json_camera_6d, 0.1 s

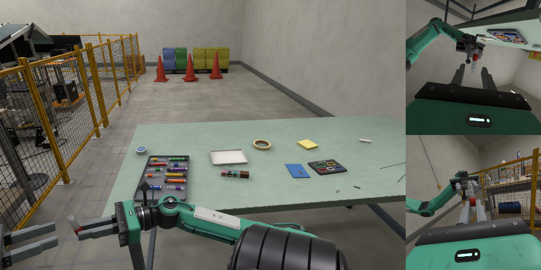R -282 229 511, -89 6 -46, -45 -36 82, 14. L -329 215 463, 78 -11 62, -62 -29 73, 40. Camera 597, 0 -89 -46
{"right": {"position": [-0.282, 0.229, 0.511], "rotation": [0.119, -0.929, -0.349, -0.449, -0.364, 0.816], "gripper": 0.014}, "left": {"position": [-0.329, 0.215, 0.463], "rotation": [-0.102, 0.950, 0.295, -0.621, -0.293, 0.727], "gripper": 0.040}}

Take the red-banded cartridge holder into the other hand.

{"right": {"position": [-0.282, 0.229, 0.511], "rotation": [0.119, -0.929, -0.349, -0.449, -0.364, 0.816], "gripper": 0.000}, "left": {"position": [-0.325, 0.213, 0.466], "rotation": [-0.102, 0.950, 0.295, -0.621, -0.292, 0.728], "gripper": 0.040}}
